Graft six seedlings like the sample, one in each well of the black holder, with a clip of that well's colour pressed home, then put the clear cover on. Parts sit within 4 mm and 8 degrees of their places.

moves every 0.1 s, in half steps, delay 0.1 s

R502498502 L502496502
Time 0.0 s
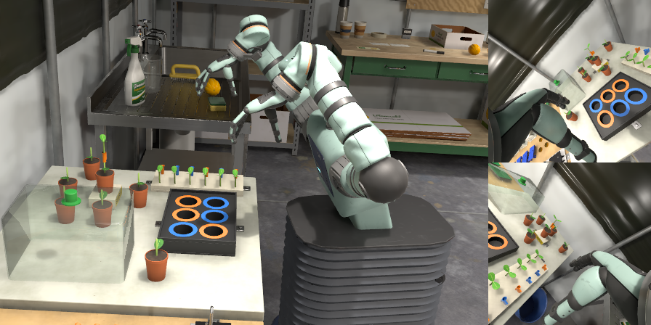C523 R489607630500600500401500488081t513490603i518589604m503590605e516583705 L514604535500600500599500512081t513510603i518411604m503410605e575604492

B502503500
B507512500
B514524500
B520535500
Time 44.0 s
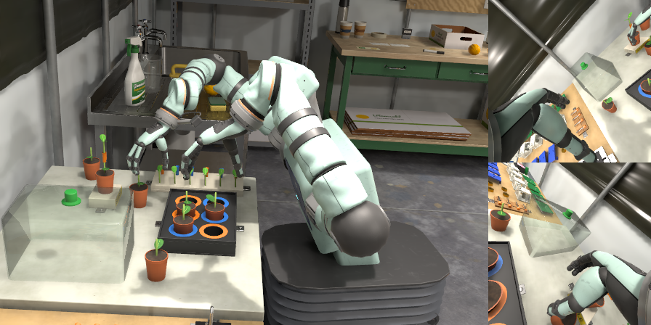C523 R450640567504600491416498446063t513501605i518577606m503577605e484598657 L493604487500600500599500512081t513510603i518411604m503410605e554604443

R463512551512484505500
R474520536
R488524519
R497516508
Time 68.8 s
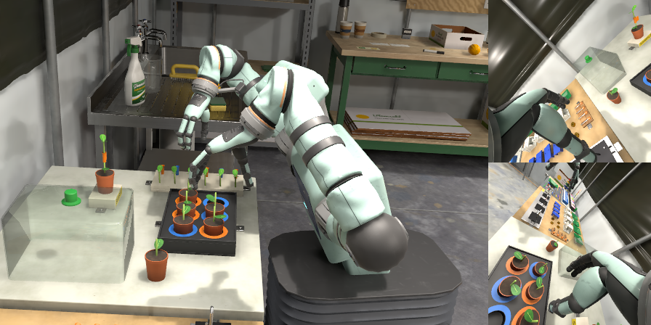C523 R480618558500600500450500413056t513505605i518574606m503574606e499591649 L498604473500600500599500512081t513510603i518411604m503410605e560604430

B482560500
B482560500
B482559501
B483555501
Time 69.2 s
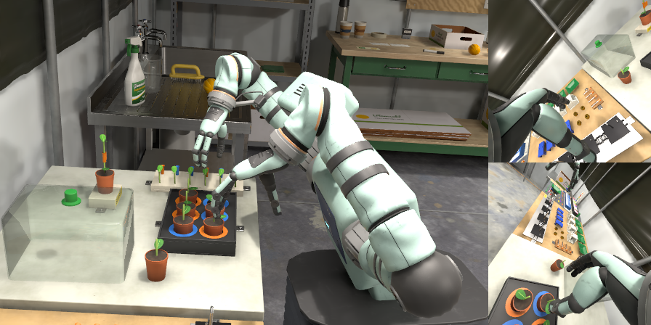C523 R491618533500600500450500413056t513505605i518574606m503574606e509591625 L510604448500600500599500512081t513510603i518411604m503410605e571604405

B485550501
R501498506 B487542501
B490533500
B493522500
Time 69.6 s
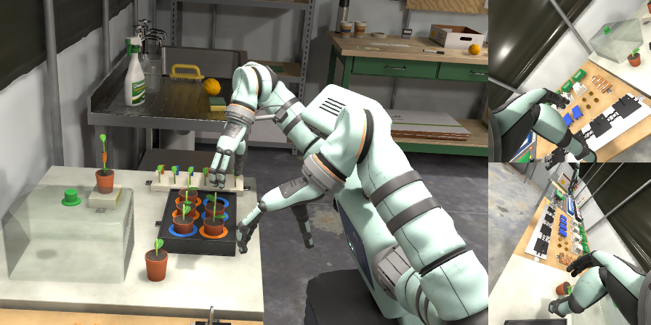C523 R501618510500600501451501413056t513505605i518574606m503574606e519591603 L520604426500600501599500513081t513510603i518411604m503410605e581604383

B497511500
hold
hold
hold
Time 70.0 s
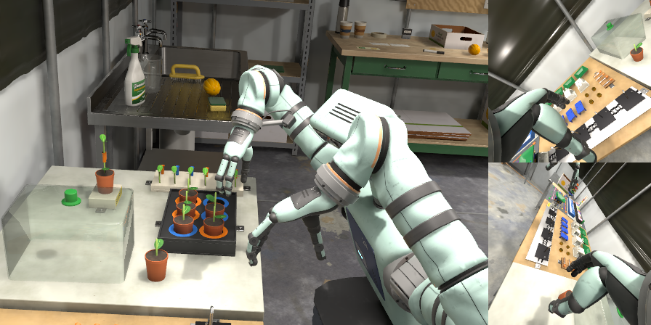C523 R503618505500600500451500413056t513505605i518574606m503574606e521591598 L522604420500600500599500513081t513510603i518411604m503410605e583604378

hold
R486492495t500499500i500502500m500502500
R464492494500502500500t500496500i500504500m500504500
R444512492500514500500
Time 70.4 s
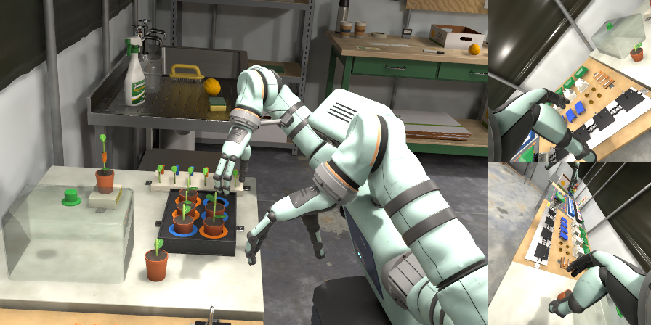C523 R502618505500600500451500413057t513505605i518574606m503574606e521591597 L522604420500600500599500513081t513510603i518411604m503410605e583604378

R433536489500524500500
R425550488500526502500t500499500
R423556488500524502500
R423558486500524502500
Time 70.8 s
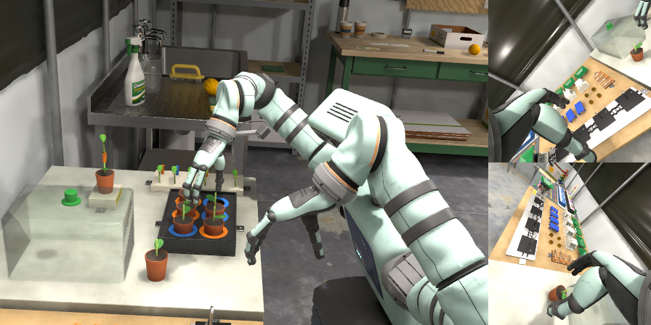C523 R487625502501600501439501421064t513501605i518577606m503577606e516594592 L522604421500600500599500513081t513510603i518411604m503410605e583604378

R423558486498524502500
R431556489498522502500
R442550492500516502500
R462540496500508502500
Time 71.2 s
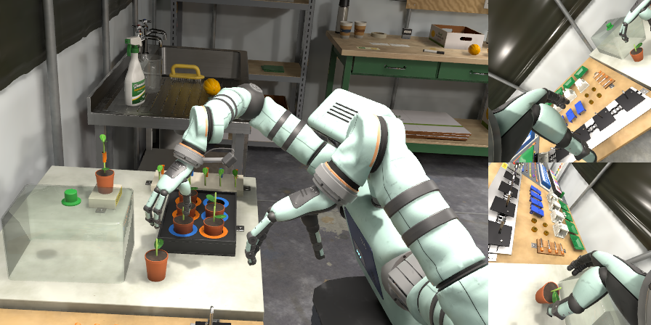C523 R470638499501600500426501433064t513501605i518577606m503577606e509599586 L522604421500600500599500513081t513510603i518411604m503410605e583604378

R482530498
R494514501
hold
R502498502
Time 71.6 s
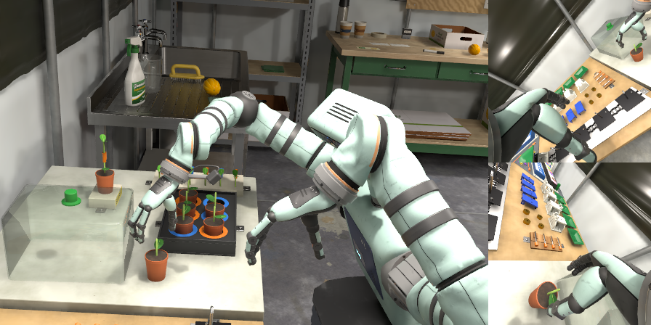C523 R464645498501600500424501435064t513501605i518577606m503577606e507603584 L522604421500600500599500513081t513510603i518411604m503410605e583604378

hold
hold
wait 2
R502514504e498504500
R502530504500502502500
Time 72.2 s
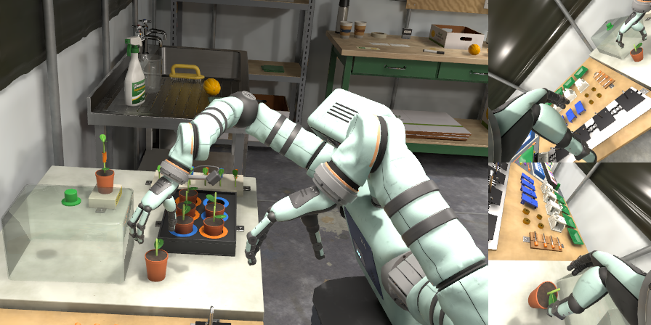C523 R464645498500600500424500435064t513501605i518577606m503577606e507603584 L522604421500600500599500513081t513510603i518411604m503410605e583604378

R502538504
R502540504
R502538504
R502534502
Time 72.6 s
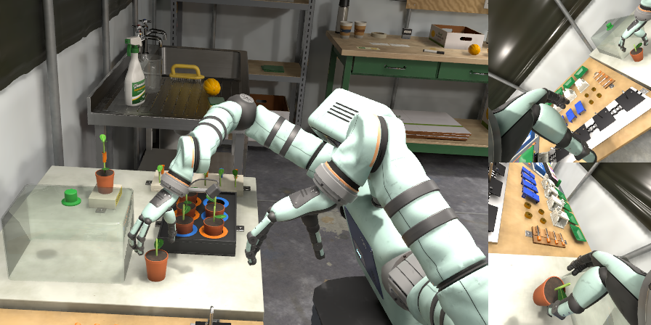C523 R464652499499600500423500436064t513501605i518577606m503577606e506606585 L522604421500600500599500513081t513510603i518411604m503410605e583604378

R502530502
R502522502
R502512502
hold
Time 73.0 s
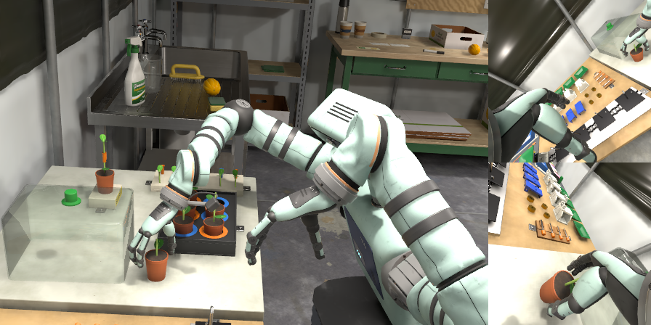C523 R464661499499600500423500436064t513501605i518577606m503577606e504609585 L522604421500600500599500513081t513510603i518411604m503410605e583604378

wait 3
Rt500503500i500498500m500498500
Rt500505500i500496500m500495500
hold
Rt500505500i500496500m500495500
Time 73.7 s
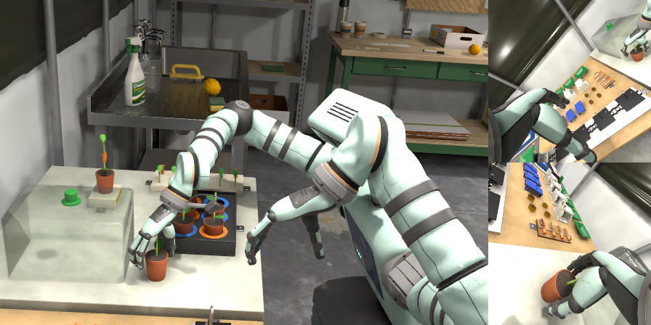C523 R464661499499600500423500436060t513503605i518576606m503576606e504610585 L522604421500600500599500513081t513510603i518411604m503410605e583604378

Rt500505500i500496500m500495500
Ri500496500m500495500
Rt500504500i500496500m500495500
Rt500504500i500495500m500494500
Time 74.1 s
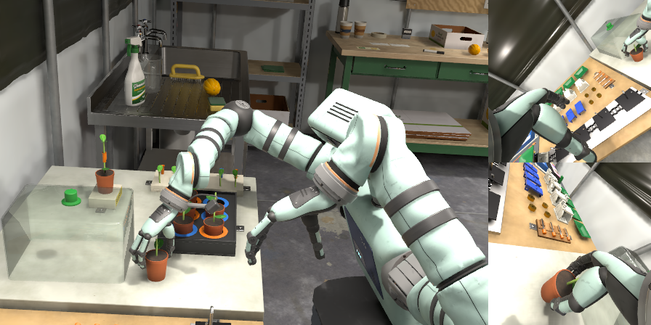C523 R464661499499600500423500436049t513508605i518571606m503569606e504610585 L522604421500600500599500513081t513510603i518411604m503410605e583604378

Rt500504500m500494500
Rt500504500i500495500m500494500
Rt500499500i500495500m500500499
Rt500503500i500498500m500498499
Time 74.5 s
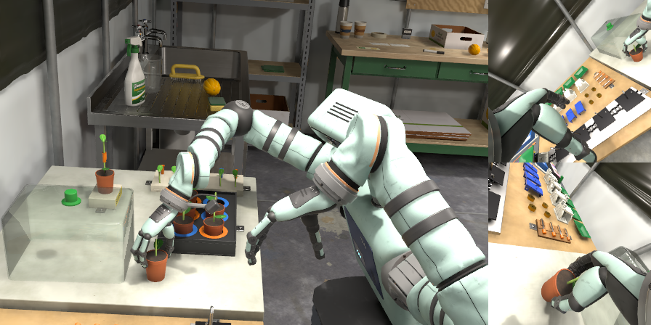C523 R464661499499600500423500436042t513510605i518566606m503564606e504610585 L522604421500600500599500513081t513510603i518411604m503410605e583604378

Rt500508499i500497499m500498499
Rt500513498i500495499m500496499
hold
Rt500512499i500493499m501494499
hold
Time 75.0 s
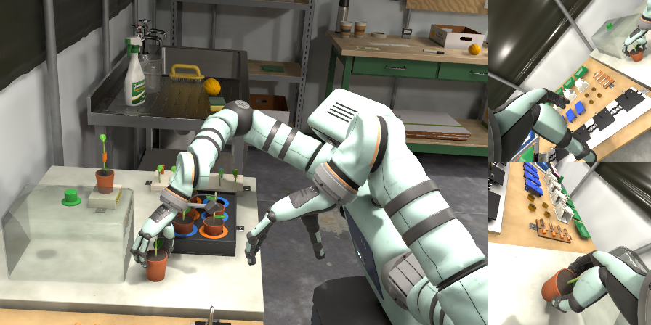C523 R464661499499600500423500436040t513512604i518565605m503564605e504610585 L522604421500600500599500513081t513510603i518411604m503410605e583604378

hold
R502478502i499493499
R504454502
R505430509
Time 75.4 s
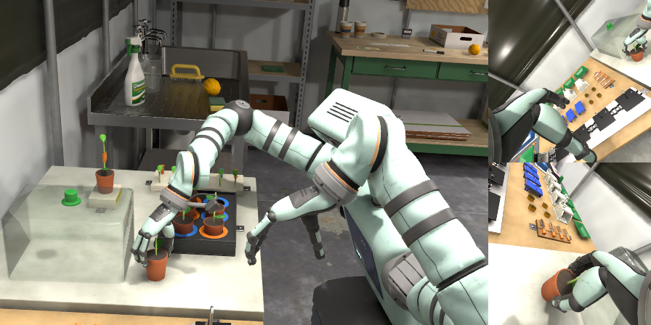C523 R464660499499600500423500436040t513511605i518565605m504563605e505609585 L522604421500600500599500513081t513510603i518411604m503410605e583604378

R508412519
R516408536
R523414553
R529434571500496500500
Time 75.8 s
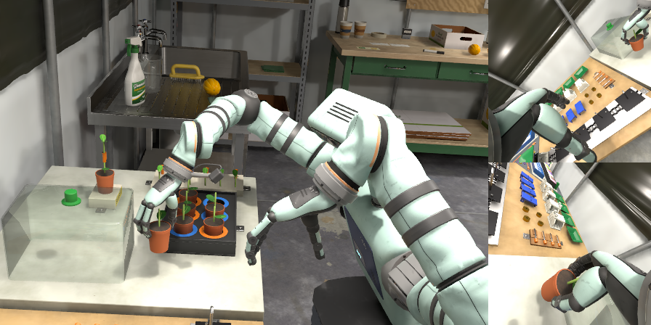C523 R466643503499600500423499436040t513511605i518565605m504563605e509602589 L522604420500600500599500513081t513510603i518411604m503410605e584604378

R534452586500490500500
R537470594500490498500e550504577 L502496504
R539482596500492498500e557508576
R538488598500492498500t502512499m500495499
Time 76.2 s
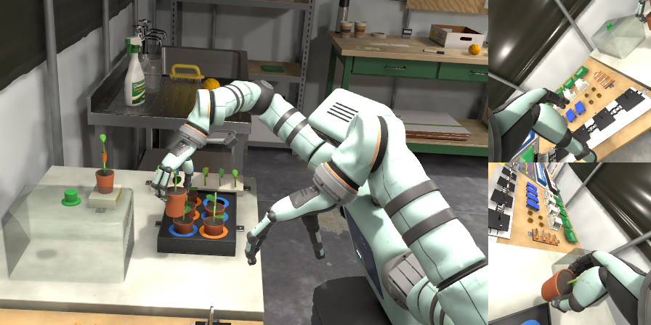C523 R472632521499600500427499432040t513511605i518565605m504563605e519600604 L522604421500600500599500513081t513510603i518411604m503410605e583604378

R540492599502494498500
R540494599502494498500
R538494598500492500500
R538496598500492498500
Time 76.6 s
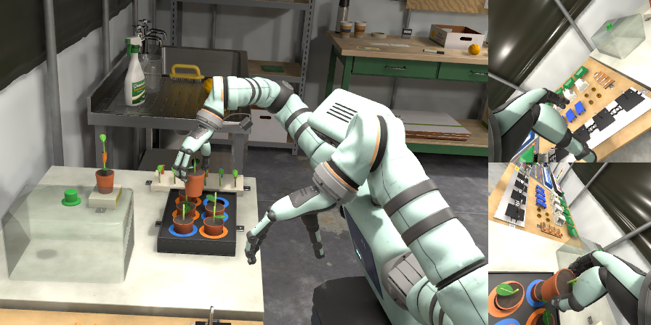C523 R481630542499600500430499428040t514511605i518565605m503563605e534605620 L522604421500600500599500512081t513510603i518411604m503410605e583604378

R539500596502492498500
R537518590502494498500t499512498
R534538584502494498500
R524558561
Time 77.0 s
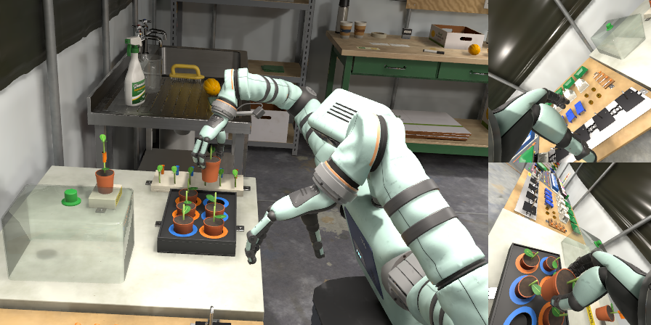C523 R489632563499600499434499424040t514511605i518565605m503563605e552611631 L522604421500600500599500513081t513510603i518411604m503410605e583604378

R515568536
R507556515
R504536504500500500500
R504518500
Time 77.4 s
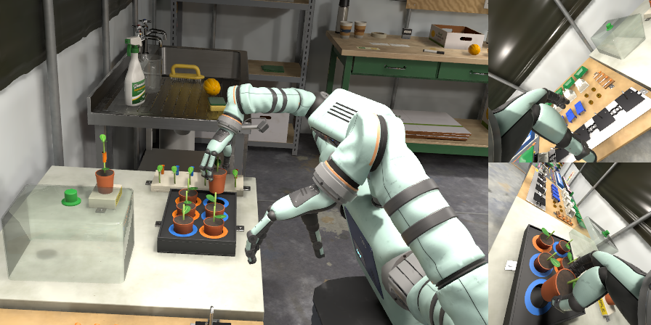C523 R492645572500600500436500423040t513511605i518565605m503563605e564614634 L522604421500600500599500513081t513510603i518411604m503410605e583604378

hold
hold
hold
hold
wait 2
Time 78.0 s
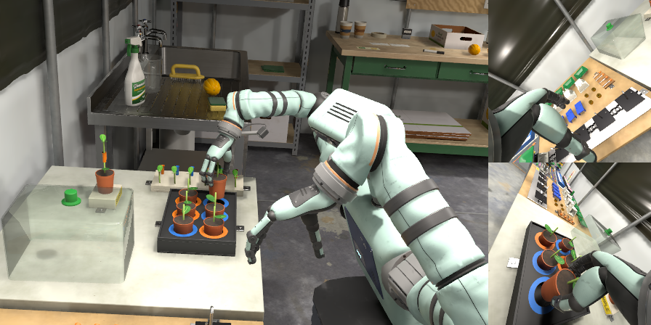C523 R493648572500600500436500423040t513511605i518565605m503563605e564615634 L522604421500600500599500513081t513510603i518411604m503410605e583604378

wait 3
R500496498
hold
R502496500
hold
R502500500
R502516502
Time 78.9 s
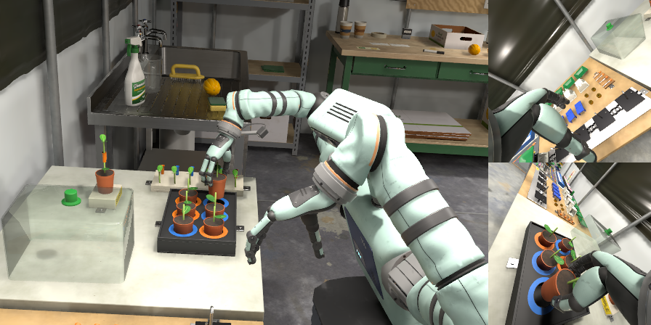C523 R492648572500600500436500423040t513511605i518565605m503563605e564615634 L522604421500600500599500513081t513510603i518411604m503410605e583604378

R502532502
R502538502
R502534502
R502530500
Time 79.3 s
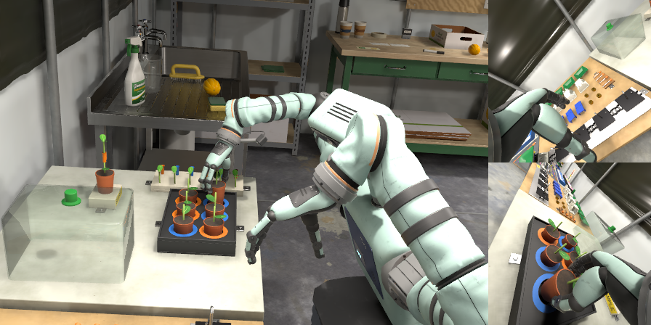C523 R492653572500600500436500423040t513511605i518565605m503563605e565615634 L522604421500600500599500513081t513510603i518411604m503410605e583604378

R502524498e494508501
R502512498
R502502500
hold
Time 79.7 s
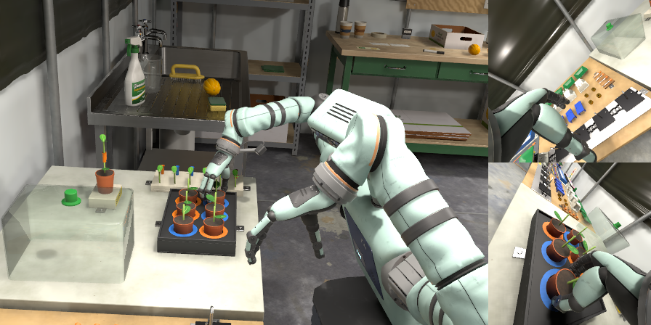C523 R492660572500600500436500423040t513511604i518565605m503563605e565616635 L522604421500600500599500513081t513510603i518411604m503410605e583604378

hold
Rt500509499i500495500m500496499
Rt500503500i500498500m500499500
Rt500499500i500501500m500501500
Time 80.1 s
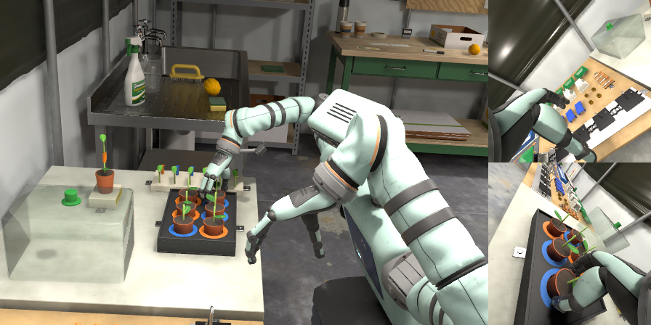C523 R492660572500600500436500423040t513511604i518565605m503563605e565616635 L522604421500600500599500513081t513510603i518411604m503410605e583604378

Rt500499500i500501500m500501500
Rt500498500i500502500m500502500
Rt500498500i500503500m500503500
Rt500495500i500506500m500507500
Ri500506500m500508500
hold
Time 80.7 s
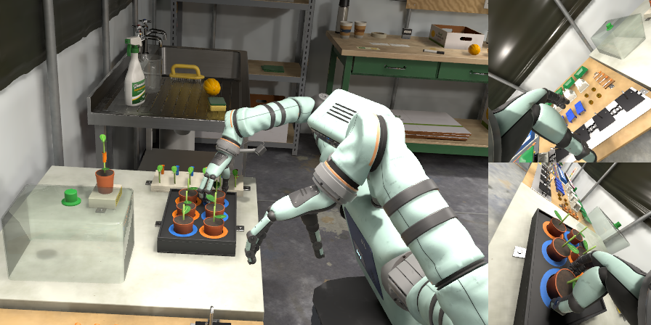C523 R492660572500600500436500423051t513507605i518571606m503569606e565616635 L522604421500600500599500513081t513510603i518411604m503410605e583604378

Rt499499500
hold
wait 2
R502480500
R502464500
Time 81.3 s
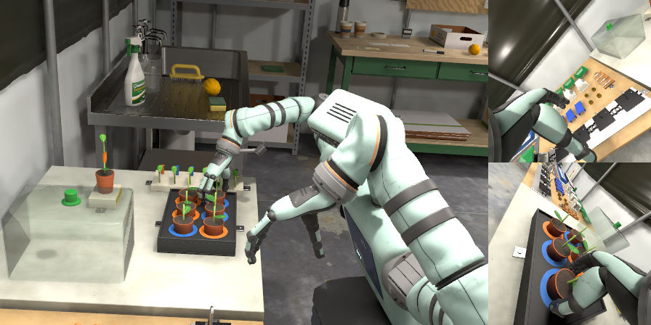C523 R492660572500600500436500423056t513505605i518573605m503573606e565616635 L522604421500600500599500513081t513510603i518411604m503410605e583604378

R502454500
R502450500
R502458500
R502470498
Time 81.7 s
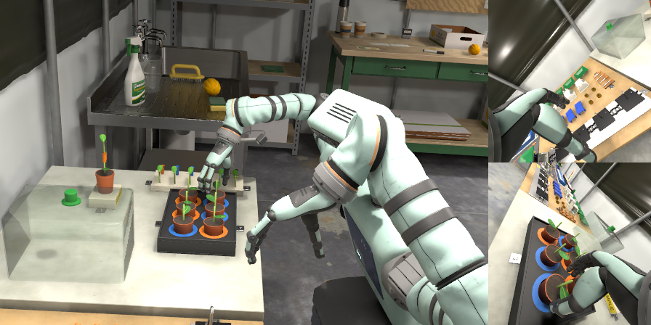C523 R492651572500600500436500423056t513505605i518573605m503574606e565616635 L522604421500600500599500513081t513510603i518411604m503410605e583604378

R502484500
hold
hold
hold
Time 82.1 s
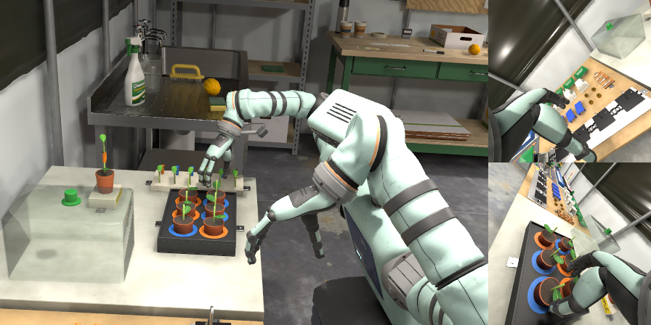C523 R492648572500600500436500423056t513505605i518573605m503574606e564615634 L522604421500600500599500513081t513510603i518411604m503410605e583604378

Ri499501500m500499499
Rt500497500i498505500m500490497
Rt500491500i497510500m501474485
Rt500487499i496513499m502468470
Rt500488498i496510498m502475466
Rm501488475
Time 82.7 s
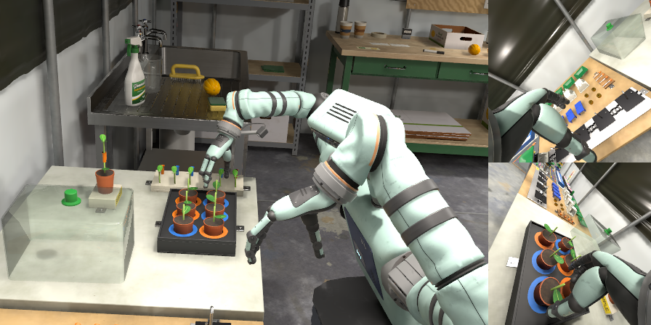C523 R492648572500600500436500423057t512497605i515584605m504548591e564615634 L522604421500600500599500513081t513510603i518411604m503410605e583604378

Rt500496499i499502499
Rm500498494
Rm500500496
hold
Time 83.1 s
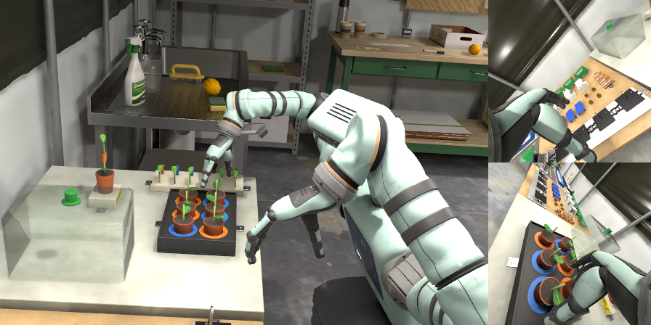C523 R492648572500600500436500423061t512489603i512589604m505536566e564615634 L522604421500600500599500513081t513510603i518411604m503410605e583604378

R502496500t500504501i500497501
R500480504t500512502i500488502
R495462512t500517501i500483501
R485464527500506500500i500486501
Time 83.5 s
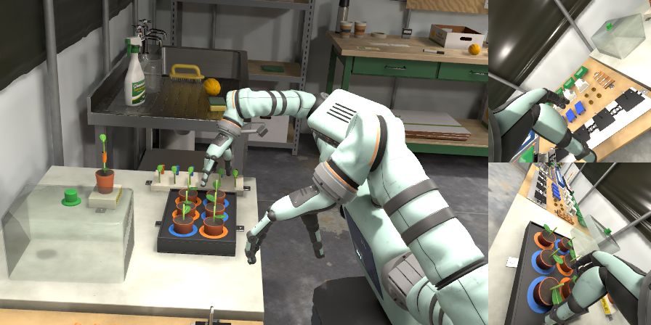C523 R492646573500600500436500423055t512493604i513585605m505537563e564615634 L522604421500600500599500513081t513510603i518411604m503410605e583604378

R476480542500514500500t500511500i500489500
R471494547500524500500t500511500i500488500
R473500548500534500500t500515500i500489500
R471504553502538500500i500488500
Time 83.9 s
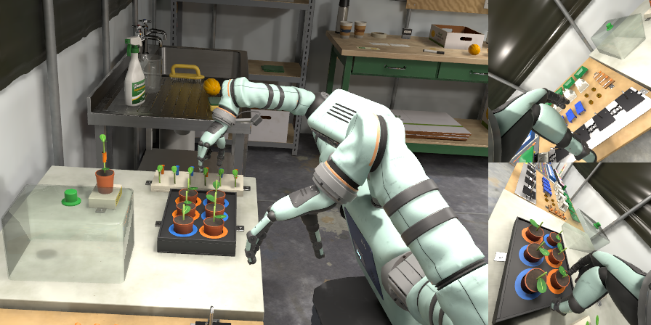C523 R487642581500600499428500430030t512509605i513567606m505537563e564615634 L522604421500600500599500513081t513510603i518411604m503410605e583604378

R464508561502538500500t500510500i500494500
R459512566500536502500t500502500i500494500
R457514572500538502500t500503500
R457512572502538500500i500496499m500500499
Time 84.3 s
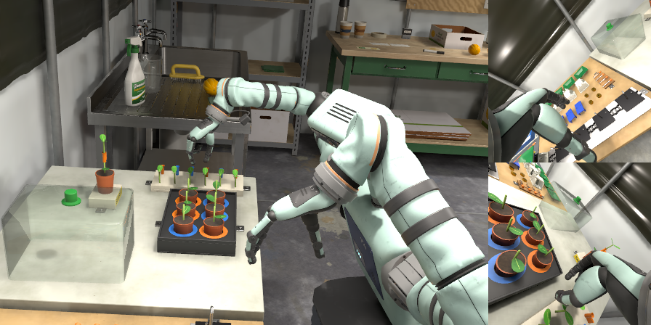C523 R479644594500600499411500454013t512522605i513557606m505537563e565615634 L522604421500600500599500513081t513510603i518411604m503410605e583604378

R459510568502538500500t501500500i500499500
R464510561502538502500t500501500
R471510549502536502500t500501500
R473510544502532500500
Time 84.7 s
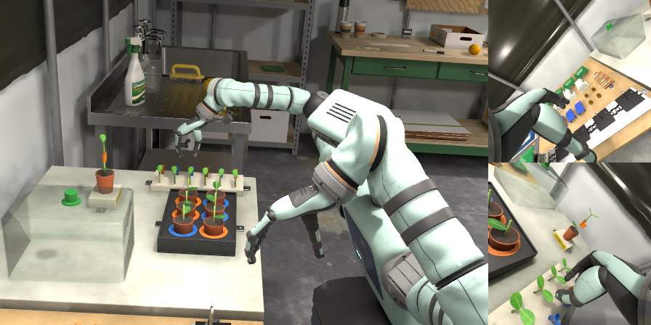C523 R470647609500600499402500481011t513522605i513555606m505537562e563614634 L522604421500600500599500513081t513510603i518411604m503410605e583604378

R473512544502524500500
R478516536502514502500
R485520527m500500501
R492514515
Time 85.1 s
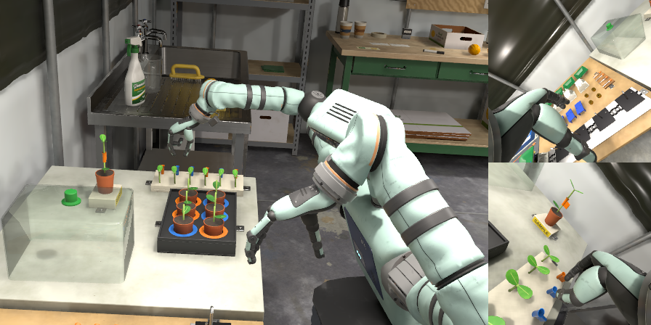C523 R464651619500600500400500499010t513523605i513555606m505537562e559614633 L522604421500600500599500513081t513510603i518411604m503410605e583604378

hold
hold
hold
hold
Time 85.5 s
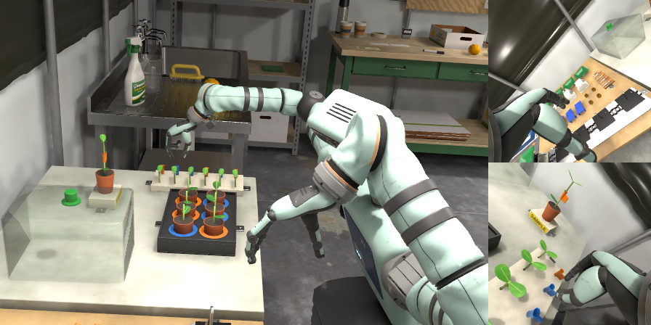C523 R462653621500600500400500500010t513523605i513555606m505537563e559614633 L522604421500600500599500513081t513510603i518411604m503410605e583604378

hold
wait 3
R502512498
R502528498
R502530500
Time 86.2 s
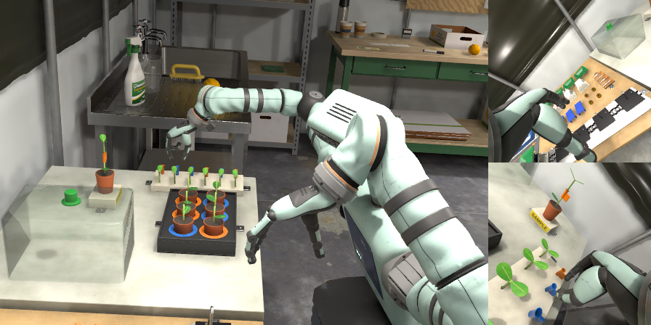C523 R462656620500600500400500500010t513523605i513555606m505537563e559614633 L522604421500600500599500513081t513510603i518411604m503410605e583604378

R502526500
R504524498
R504518498
R502510500
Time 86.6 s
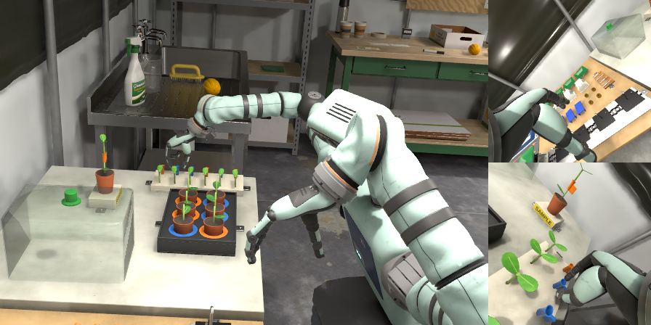C523 R463662620500600500400500500010t513523605i513555606m505537563e559615633 L522604421500600500599500513081t513510603i518411604m503410605e583604378

hold
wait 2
Rt500505500i501494500
hold
Rt500505500i500493500
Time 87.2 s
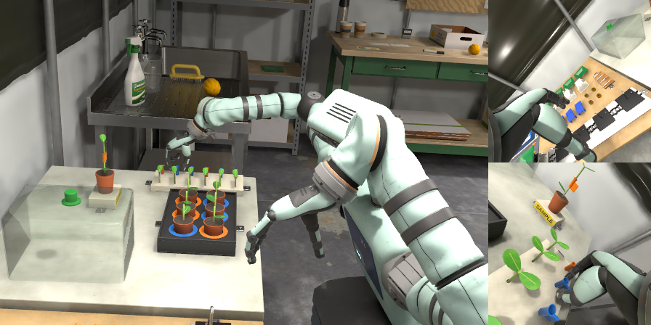C523 R462663621500600500400500500008t513524605i513554606m505537563e559615633 L522604421500600500599500513081t513510603i518411604m503410605e583604378

Rt500505500i500493500
Rt500505500i501493500
Rt500505500i501494499
Rt500503500i501497499
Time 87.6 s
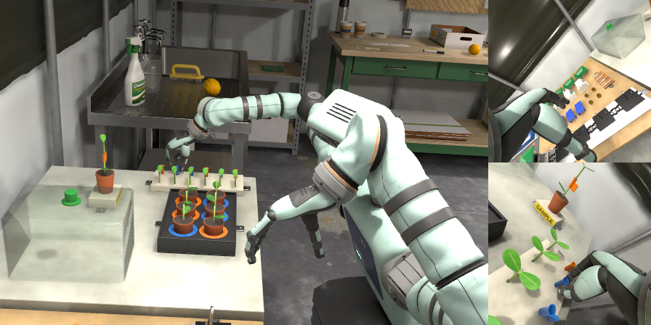C523 R462663621500600500400500500000t513530605i514546606m505537563e559615633 L522604421500600500599500513081t513510603i518411604m503410605e583604378

Rt501505498i501493498m500500499
Rm500500497
hold
Ri500496499m500500497
